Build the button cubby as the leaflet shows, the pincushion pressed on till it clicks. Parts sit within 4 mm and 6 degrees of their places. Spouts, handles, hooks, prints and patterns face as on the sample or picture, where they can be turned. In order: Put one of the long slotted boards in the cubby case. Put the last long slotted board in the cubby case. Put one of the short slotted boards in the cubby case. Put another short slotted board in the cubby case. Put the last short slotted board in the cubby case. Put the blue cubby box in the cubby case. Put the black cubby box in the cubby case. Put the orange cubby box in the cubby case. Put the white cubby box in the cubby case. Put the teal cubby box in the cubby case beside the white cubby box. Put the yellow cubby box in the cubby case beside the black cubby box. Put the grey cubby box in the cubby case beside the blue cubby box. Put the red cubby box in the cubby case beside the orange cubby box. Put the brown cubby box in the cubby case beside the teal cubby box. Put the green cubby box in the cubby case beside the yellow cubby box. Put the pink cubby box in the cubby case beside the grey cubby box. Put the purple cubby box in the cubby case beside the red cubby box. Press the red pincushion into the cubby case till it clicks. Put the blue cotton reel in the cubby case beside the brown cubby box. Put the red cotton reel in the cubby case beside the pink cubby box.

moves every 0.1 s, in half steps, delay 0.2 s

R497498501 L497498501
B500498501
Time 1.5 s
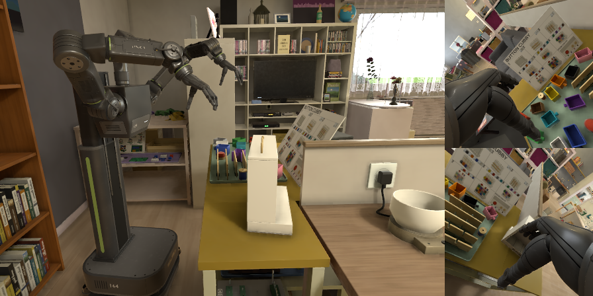C515 R480524482500600500599500487080t513490603i518589604m503590605r489590602l476588586e388478454 L508507583500600500401500513081t513510603i518411604m503410605r489410602l476412586e438471646

B500492503
L497500501 B499484507
R497500496 B498476511
B498469514
B498462517
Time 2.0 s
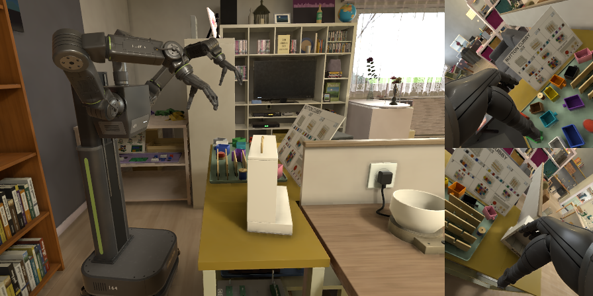C515 R481523480500600500599500489080t513490603i518589604m503590605r489590602l476588586e388478451 L507507582500600500401500511081t513510603i518411604m503410605r489410602l476412586e437471643

B498455520
B498449523
B498444526
B498440528
B498436529
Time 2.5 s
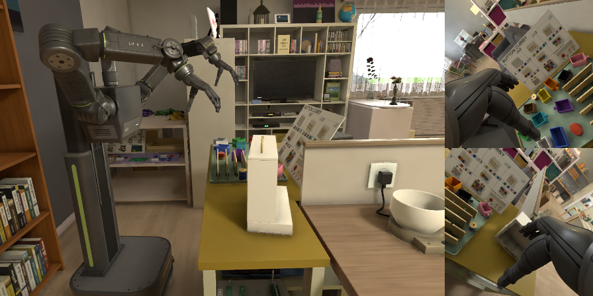C515 R483523466500600500600500496080t513490603i518589604m503590605r489590602l476588586e393478432 L502507569500600500400500504081t513510603i518411604m503410605r489410602l476412586e428471627

B498433530
B497431531
B497430531
B497430531
B498431531
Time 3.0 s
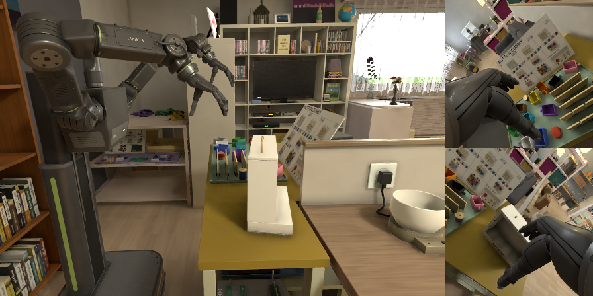C515 R489524444500600500600500507080t513490603i518589604m503590605r489590602l476588586e403478401 L497507548500600500400500493081t513510603i518411604m503410605r489410602l476412586e417471599

B498433530
B498436529
B497440528
B498444526
B498449523
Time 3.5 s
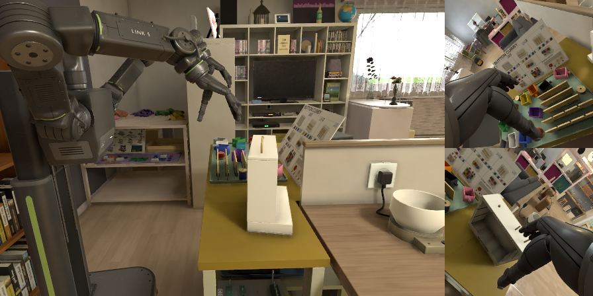C515 R498524423500600500598500518080t513490603i518589604m503590605r489590602l476588586e417478371 L494507527500600500402500482081t513510603i518411604m503410605r489410602l476412586e408471569

B498455520
B498462517
B498469514
B499476511
B499483507
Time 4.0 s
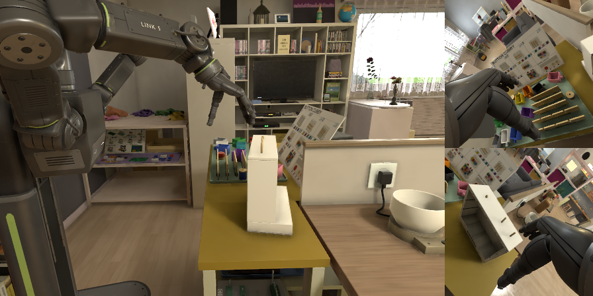C515 R505524409500600500597500526080t513490603i518589604m503590605r489590602l476588586e429478350 L492507513500600500403500474081t513510603i518411604m503410605r489410602l476412586e404471547

B500491504
hold
hold
hold
hold
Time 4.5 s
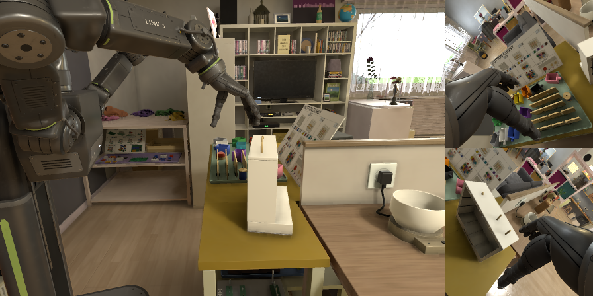C515 R507524406500600500596500528080t513490603i518589604m503590605r489590602l476588586e433477344 L492507510500600500404500472081t513510603i518411604m503410605r489410602l476412586e403471540

hold
hold
hold
hold
hold
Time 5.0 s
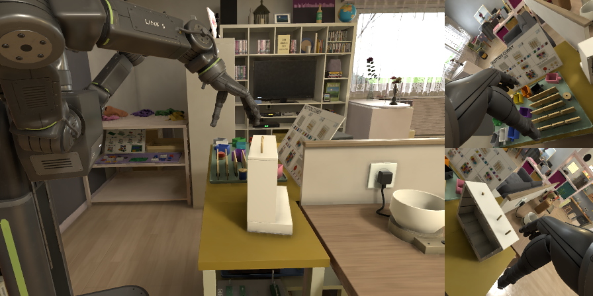C515 R506524406500600500596500528080t513490603i518589604m503590605r489590602l476588586e433478344 L492507510500600500404500473081t513510603i518411604m503410605r489410602l476412586e403471540

Lr500502500
Li501500500m501500500r500521501l501508504
Li502500500r501546487l503534504
Lm502500500r502551465l506553487
Lr502535454l505545465
Lr501513466l503524462
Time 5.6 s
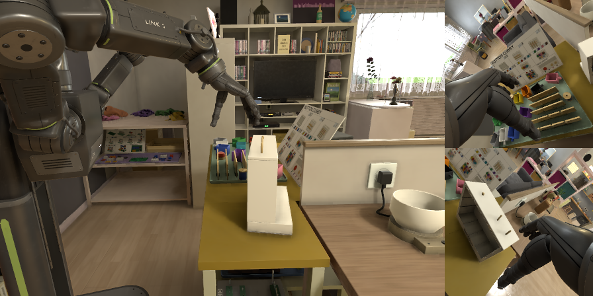C515 R506524406500600500596500528080t513490603i518589604m503590605r489590602l476588586e433478343 L492507510500600500404500472081t513510603i519411604m504410605r490443598l478433592e403471540

Lr501502487l500503476
Lr500500498l500500493
L497500501t500497501i500506501m500503500r500500498l500499496
L496508503t500491501i500512501m500509500
L497518505501502498500t500489501i500514501m500512500
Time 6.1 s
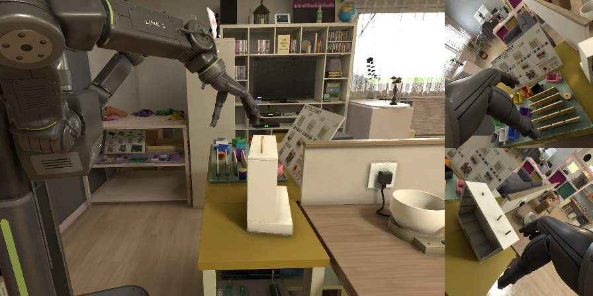C515 R506524406500600500596500528080t513490603i518589604m503590605r489590602l476588586e433478343 L492507510500600500404500472081t513511603i520411604m505410605r492466558l482467553e403471540

L498536508499504497500t500489500i500512500m500512500r500500499
L496550512500506496500t500489500i500511500m500512500
L497560514500506496500t500488500i500511500m500512500
L496564516500506496500t500486500i500511500m500512500e497520523
L497566514500506496500t500488500i500512500m500512500e498522524
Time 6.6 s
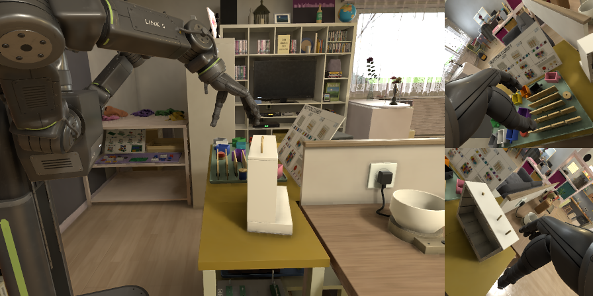C515 R506524406500600500596500528080t513490603i518589604m503590605r489590602l476588586e433478343 L492513511501600500403501474058t513497604i520429605m505425605r492466556l482467550e403473543

L495568513500508496500t500489500i500512500m500512500e502532530
L495568513500508496500t500490500i500506500m500511500e504542534
L496568516500508496500t500491500i500505500m500505500e505544532
L497566514500508496500t500496500m500504500e504540527
L497566514500506496500t500500499m500501500e504544530
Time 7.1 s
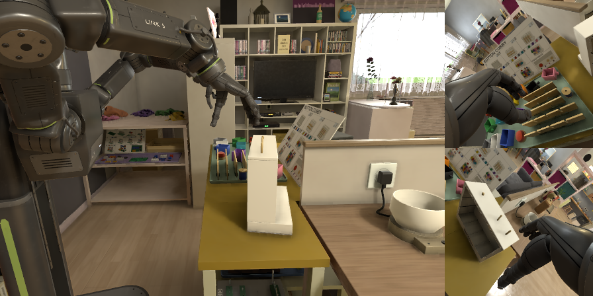C515 R506524406500600500596500528080t513490603i518589604m503590605r489590602l476588586e433478343 L492528514504600500402504480023t513480605i520445606m505443605r492466556l482467550e402479549

L497566514500506496500t500495499i500504499m500505499r500500499l501500499e506550531
L497566514501506494500t500498500i500500499m500501500r500500499l501500500
L496568516501508494500i500499500r500499500
L497568514500508496500r500500501e504546522
L497568514500508496500t500501500e503552524
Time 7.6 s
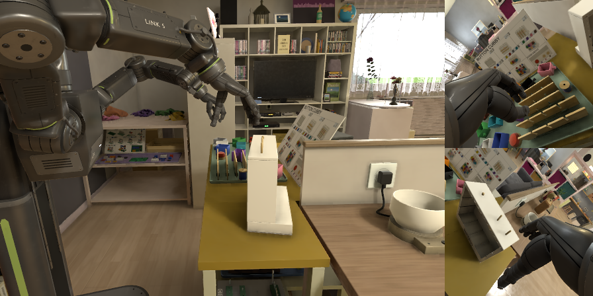C515 R506524406500600500596500528080t513490603i518589604m503590605r489590602l476588586e433478343 L492544518509600501401509485012t513473604i520449605m505448605r492466555l482467550e403491557

L497566514500506496500e505552521
L496566516502506496500e502544517
L497566514500506496500e501538514
L497566514501508494500
L497568514500508496500
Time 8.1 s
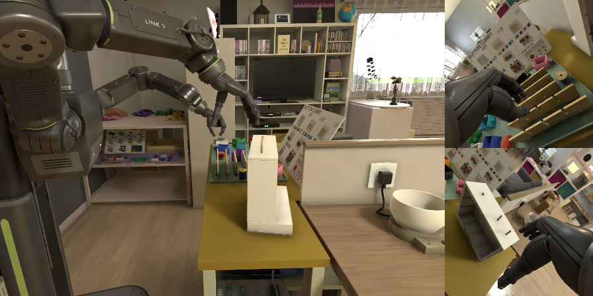C515 R506524406500600500596500528080t513490603i518589604m503590605r489590602l476588586e433478343 L492559521512599501401512491014t513474604i520447606m505448605r492466556l483467550e403501561

L497566514500506496500
L496560512500506496500e500552513
L497546510e499544511
L496530507
L498514504501502498500
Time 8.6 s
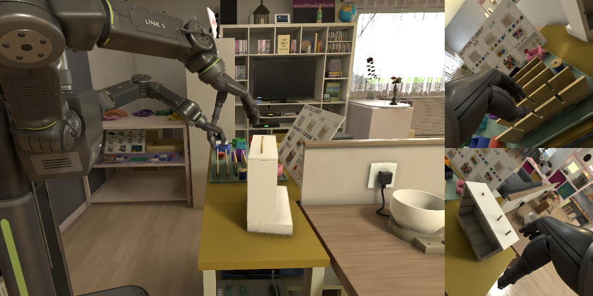C515 R506524406500600500596500528080t513490603i518589604m503590605r489590602l476588586e433478343 L492573524515599500401515496014t513474604i520447606m505448605r492466556l483467550e403509563

hold
hold
hold
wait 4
L496506500
L496516500
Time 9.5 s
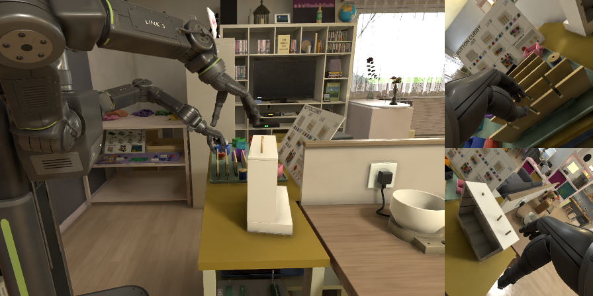C515 R506524406500600500596500528080t513490603i518589604m503590605r489590602l476588586e433478343 L492577525516599500401516497014t513474604i520447606m505448605r492466556l483467550e403512564

L496530498500498500500
L498538499
L498534499
L498526499t500498500i500503500m500503500
L498514499t500495500i500506500m500505500
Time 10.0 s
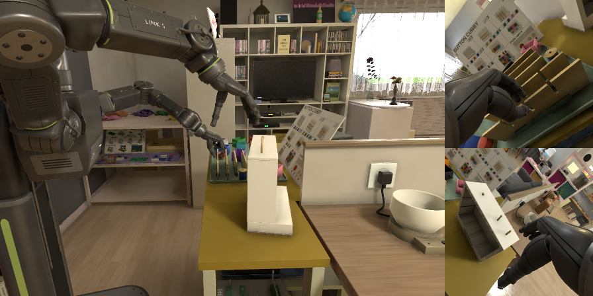C515 R506524406500600500596500528080t513490603i518589604m503590605r489590602l476588586e433478343 L492583525516599500401516497014t513474604i520447606m505448605r492466556l483467550e404516564

Lm500505500
Lt500496500i500506500m500506500
L497500501t500496500i500506500m500506500
Lt500496500i500506500m500506500
Lt500499499i500502499m500501499
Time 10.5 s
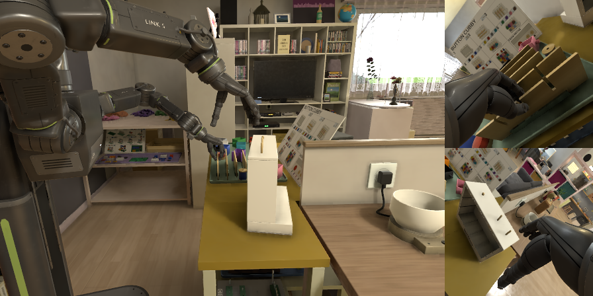C515 R506524406500600500596500528080t513490603i518589604m503590605r489590602l476588586e433478343 L492585524516599500401516497004t513470604i520453606m505454606r492466556l483467550e404517564

Lt501494498i499503498m500502498r500500499l500500499
Lt501488496i499504498m499504497r500500497l500500498
Lt501486495i499503498
Lt502485495i499504498m499506498l500500498
Li499505498r500500498l501500498
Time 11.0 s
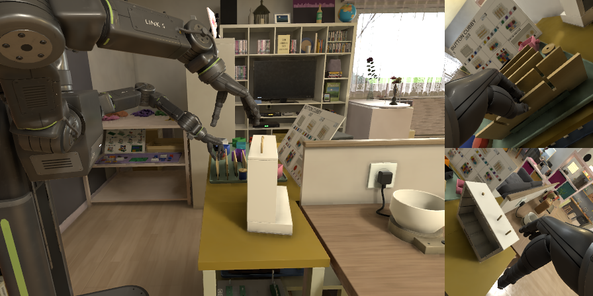C515 R506524406500600500596500528080t513490603i518589604m503590605r489590602l476588586e433478343 L492585525516599500401516497000t513470605i520457606m505456605r492466554l482467549e404517564

L498496499m500505498r500500498
L498486499r500500498l501500498
L498470499
L497442496503502499500r500500498l500500498
L494422490507508499500e490456497
L483420468522522498500e496446491
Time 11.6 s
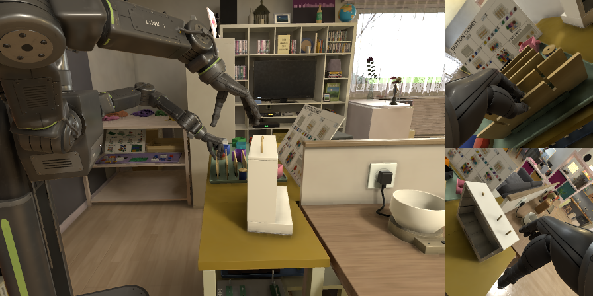C515 R506524406500600500596500528080t513490603i518589604m503590605r489590602l476588586e433478344 L492583525516599501401516497000t513470605i520458605m505457605r492467551l483467546e404516565

L474430447539538498500i499503498r500499498l500499498
L463448421558554497500
L455460406570566497500
L456474397577572496500e550438450
L459482394579574497500r499499499l500499499e563434434
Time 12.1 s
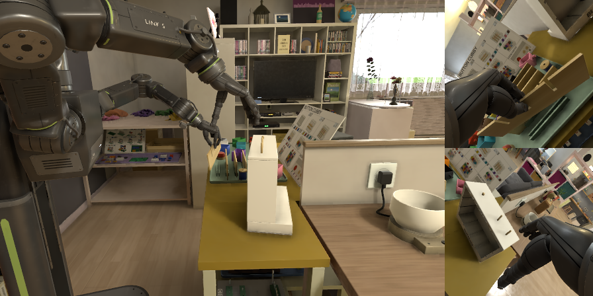C515 R506523406500600500596500528080t513490603i518589604m503590605r489590602l476588586e433478344 L488568517519597518403515520000t512470605i520458605m505457605r492466549l482466544e404505562

L469490393579574497500e571434418
L477496395579574497500e574438404
L484502394577574496500e575442390
L491506395577574496500r500499499e571448377
L500512395577574496500
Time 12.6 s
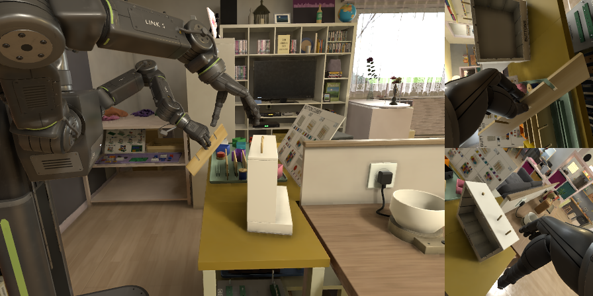C515 R506524406500600500596500528080t513490603i518589604m503590605r489590602l476588586e433478344 L481564495543573553430489571000t512470605i520458605m505457605r491465547l482465542e417492547

L508518396577574496500e563488382
L517524396577574496500e565526405
L524528397577574496500e564556428
L534534398579576497500e561572437
L543538398577576496500e555580439
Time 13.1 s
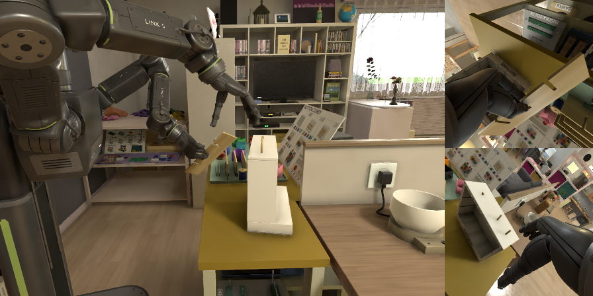C515 R506524406500600500596500528080t513490603i518589604m503590605r489590602l476588586e433478344 L483566471577537552474443578000t512469605i520458605m505457605r491464547l482465542e432485521

L551540400577574496500e549586442
L556540408575572495500e539586448
L559534427571568495500e529578463
L557526449564562496500e519566481
L545516475548548496500e512552499
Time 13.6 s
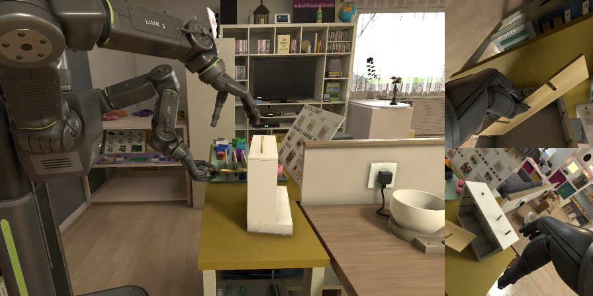C515 R506524406500600500596500528080t513490603i518589604m503590605r489590602l476588586e433477344 L494573447598512515506407536000t512469605i520458605m505457605r491464547l482465542e444502507

L532508492533532497500e506538510
L517502502e502524513
L507500504e501512507
hold
hold
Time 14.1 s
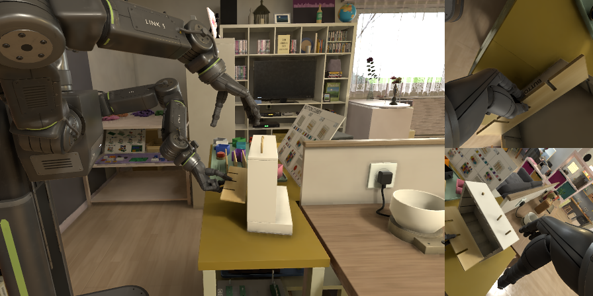C515 R506524406500600500596500528080t513490603i518589604m503590605r489590602l476588586e433478344 L503577439598510485510401498000t512469605i520458605m505457605r491464547l482465542e446513505

hold
hold
hold
L496498503
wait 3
L499500502499502497500
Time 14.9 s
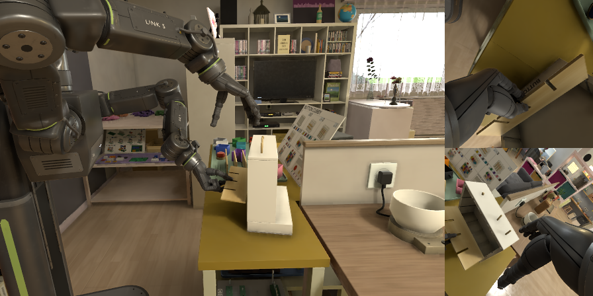C515 R506524406500600500596500528080t513490603i518589604m503590605r489590602l476588586e433478344 L503577440598510485510401499000t512469605i520458606m505457605r491464547l482465542e446513505

L499500502497502496500t503485495e501518510
L499502502495502493500e501530519
L499502502494502490500
L501504503493502487500
L502502501493502487500
L502502501494502490500
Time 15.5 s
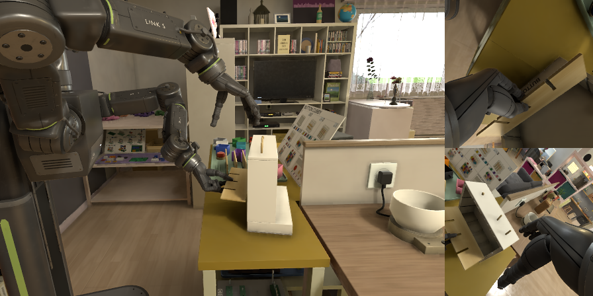C515 R506524406500600500596500528080t513490603i518589604m503590605r489590602l476588586e433478344 L504578440598505483506400501000t513469605i520457606m505457605r491464547l482465542e446518508

L504502502495502493500
L506500501
L509498500499500497500
L509498500
L512498499
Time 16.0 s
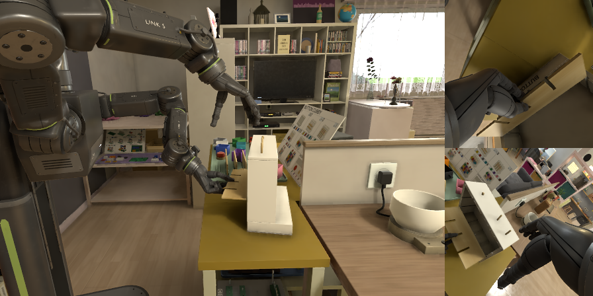C515 R506524406500600500596500528080t513490603i518589604m503590605r489590602l476588586e433478344 L505578440598499482500400505000t513469605i520457606m505456605r491464547l482465542e447520509

L513498500
L514498499
hold
hold
hold
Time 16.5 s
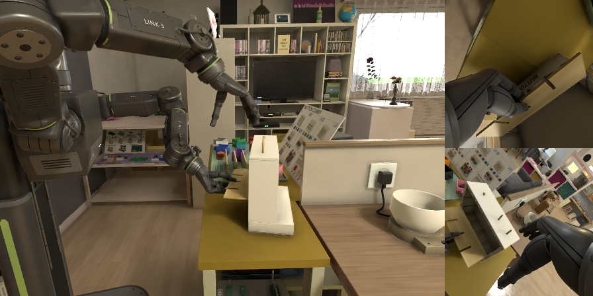C515 R506524406500600500596500528080t513490603i518589604m503590605r489590602l476588586e433478344 L507578439598499482500400505000t513469605i520457606m505457605r491464547l482465542e447520508

L502498501
hold
hold
L496498503
L491498504
L486498504
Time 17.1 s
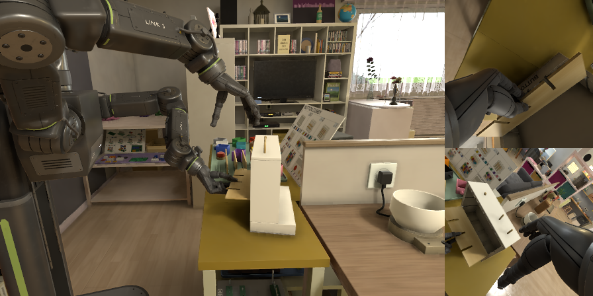C515 R506524406500600500596500528080t513490603i518589604m503590605r489590602l476588586e433478344 L507578439598499482499400505000t513469605i520457606m505457605r491464547l482465542e447520508

L485498503
L487498502
hold
hold
hold
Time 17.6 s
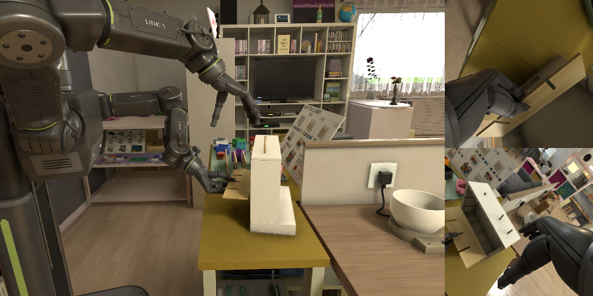C515 R506524406500600500596500528080t513490603i518589604m503590605r489590602l476588586e433478344 L505578440598499482499400505000t513469605i520457606m505456605r491464547l482465542e447520509

hold
L500496500503500499500
L503496499504500500500e501510498
L504496497504500500500e502518496
L505498498e500518504
L505498498503500499500e500520504
L504498500
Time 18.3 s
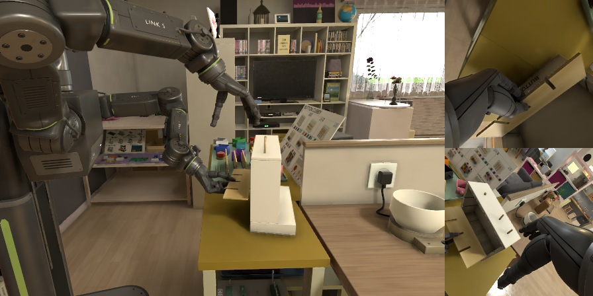C515 R506524406500600500596500528080t513490603i518589604m503590605r489590602l476588586e433477344 L506578439598499482500400503000t513469605i520457606m505456605r491464547l482465542e447521509

L507496499
L509496500
L510498499
L507498499
L504498500
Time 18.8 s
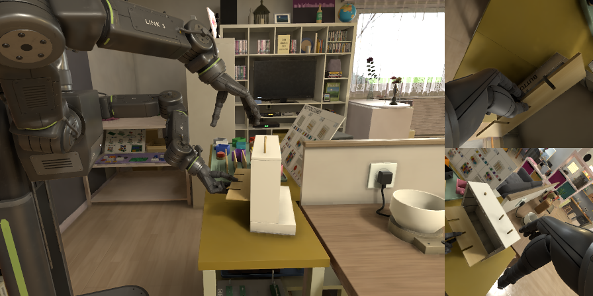C515 R506524406500600500596500528080t513490603i518589604m503590605r489590602l476588586e433477344 L508578439598499483500400501000t513469605i520457606m505456605r491464547l482465542e447524509

L502498501
hold
hold
hold
L504498500
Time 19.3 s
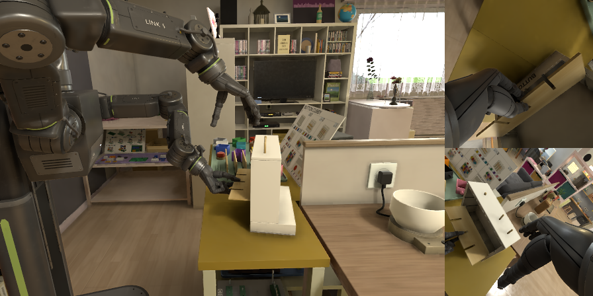C515 R506524406500600500596500528080t513490603i518589604m503590605r489590602l476588586e433477344 L509578439598499482500400501000t513469605i520457606m505456605r491464547l482465542e447524508

L512498499t503485494i498505497m500504498e501514498
L524498497e500526496
L537498495e499540497
L547498493e499542488
L547500493e500546484
L541498495e500534484
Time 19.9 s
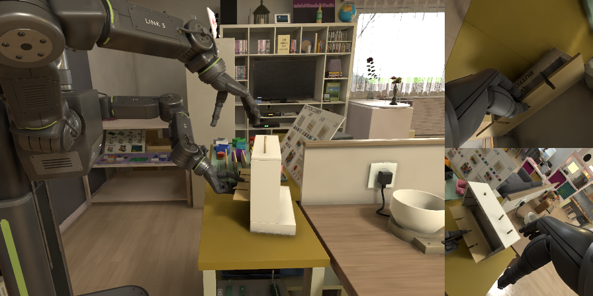C515 R506524406500600500596500528080t513490603i518589604m503590605r489590602l476588586e433477344 L515578438598500483500400502000t513469604i519457606m506456605r491464547l482465542e447530507

L533498497e500530484
L523498499e500524487
L514496499e499518493
L507498499e498516495
Le500508496
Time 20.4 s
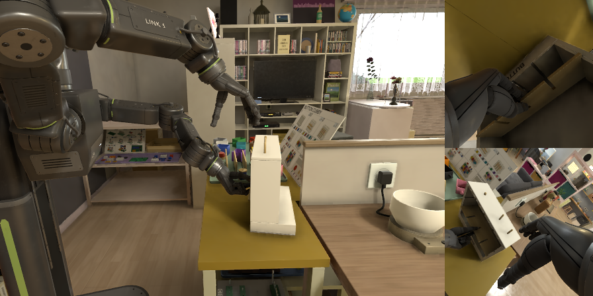C515 R506524406500600500596500528080t513490603i518589604m503590605r489590602l476588586e433477343 L523578436598500483500400501000t513469604i519457606m506456605r491464547l482465542e447535505

hold
hold
hold
L496498503t502489496i500502499m499503499
Lt501496499i500501500m500501500
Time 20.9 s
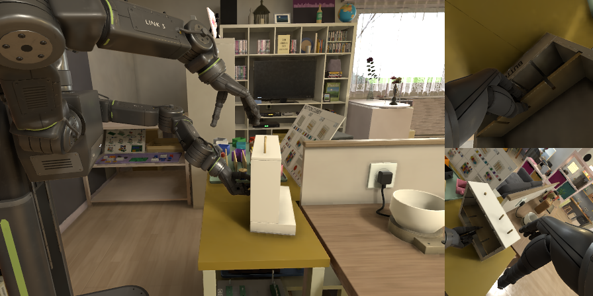C515 R506524406500600500596500528080t513490603i518589604m503590605r489590602l476588586e433478344 L524578436598499482500400502000t513469604i519457606m506456605r491464547l482465542e447537504

Lt500501500i500499500m500499500e498512499
Lt500501500m500499500
Lt500502500i499498501m500498500
Lt500502500i500496501m500497500
Lt500505499i500493500m500493499r500501501l500501501
Lt500504500i500490500r500502503l500501503
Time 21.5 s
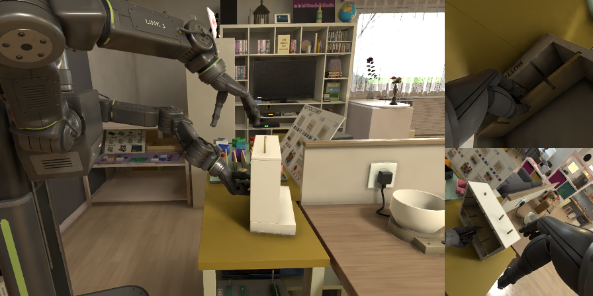C515 R506524406500600500596500528080t513490603i518589604m503590605r489590602l476588586e433477344 L524578436598499482500400501004t513471605i519455606m506454606r491464547l482465542e446538505

Lt500501500i500493499r500501505l500502505
Lt500499500i500497499r500501504l500500504
Ll500500502
Li501502500r500499503l500500501
L495498502r500499503l500500501e497516501
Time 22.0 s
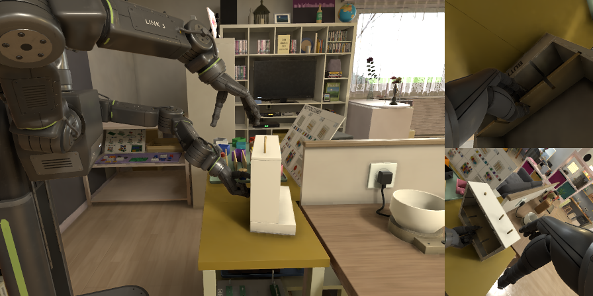C515 R506524406500600500596500528080t513490603i518589604m503590605r489590602l476588586e433477344 L524578436598499483500400501013t513474604i519447605m506448605r492466552l481466547e446538505

L487498502e496520507
L474498506l501500501e494524515
L458498514496496500500r500501501l501500501e488530530
L446498525486488501500t500501500i500499499e485536537
L448498542470472502500l500500501
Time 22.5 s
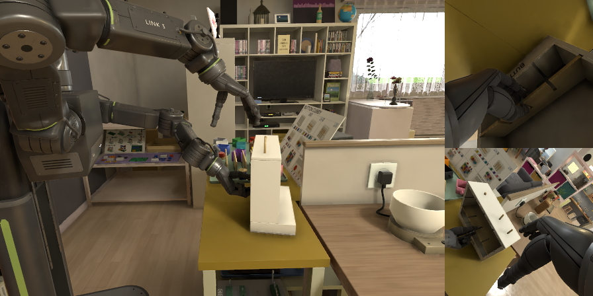C515 R507524406500600500596500528080t513490603i518589604m503590605r489590602l476588586e433478344 L521578437598499483500400501013t513473604i520449606m506448605r492465554l482466548e446540506

L459498560451458503500i500499500
L472498573436446504500
L479496582427438504500
L483494586423434504500
L486494590422432506500
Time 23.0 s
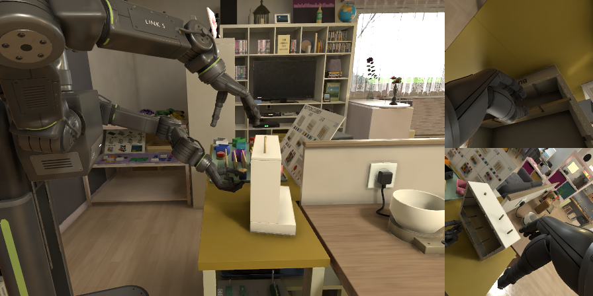C515 R506524406500600500596500528080t513490603i518589604m503590605r489590602l476588586e433478344 L513578449600501509498406533014t513474604i520448605m506448605r492466555l482466549e441550516

L486494590422432506500
L487494591423432504500
L487492591423434504500
L488492594423434504500
L488490594423434504500
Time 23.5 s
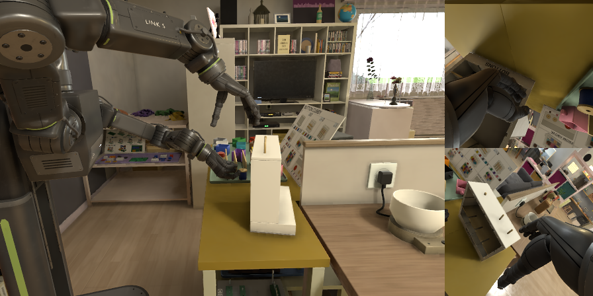C515 R506524406500600500596500528080t513490603i518589604m503590605r489590602l476588586e433478343 L509578470582526551473439574014t513474604i520448606m506448605r492466555l482466549e432561526

L487492595422432506500
L489492596422432506500e463520530
L488492598422432506500e468492551
L488492598425434505500e469466570
L489492601425434505500e467448582
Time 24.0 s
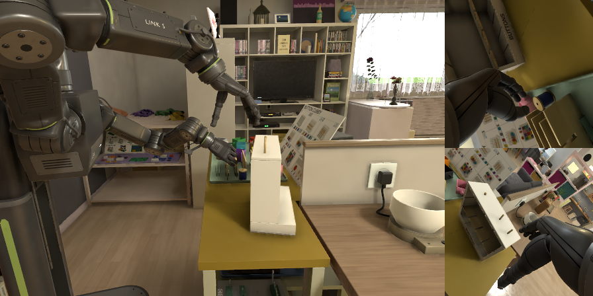C515 R506524406500600500596500528080t513490603i518589604m503590605r489590602l476588586e433478343 L506577493547568557431488572014t513474604i520448606m506448605r492466555l482466549e421569535

L488492603422434506500e460448578
L487492604422432506500e455470562
L487492600425434505500e451492544
L487496593429440505500
L488498573444452504500
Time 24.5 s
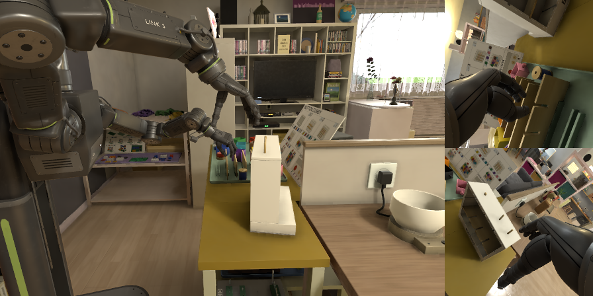C515 R506524406500600500596500528080t513490603i518589604m503590605r489590602l476588586e433478343 L503577515521595524405514527014t513474604i520448606m506448605r492466555l482466549e412561550

L491498554460466503500
L496498529478482502500
L496498512491492500500
hold
hold
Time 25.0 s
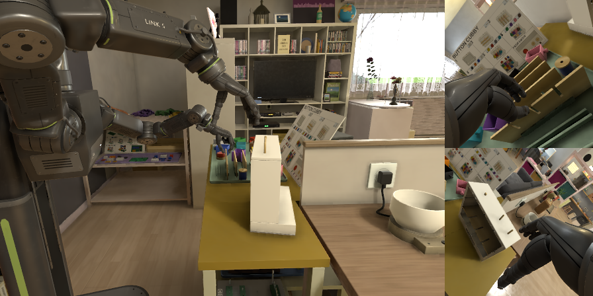C515 R506523406500600500596500528080t513490603i518589604m503590605r489590602l476588586e433478343 L502577525515599500401515499014t513474604i520448606m506448605r492466555l482466549e407562553

hold
hold
hold
L499498497
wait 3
L498508499
